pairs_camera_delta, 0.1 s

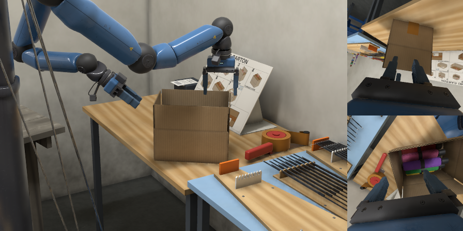R 164 -87 1920, 0 94 34, -99 -3 10, 94. L -135 -50 1972, 78 61 13, 10 -34 94, 40. Base. Camera 821, 0 -94 -34

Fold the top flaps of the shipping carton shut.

R: position x=-1 y=+17 z=+6 rotation rx=+0.0 ry=+0.0 rz=+0.0 | L: position x=+18 y=+8 z=+2 rotation rx=+0.0 ry=+0.0 rz=+0.0 | base forward=+0 left=+0 turn_left=+0.0
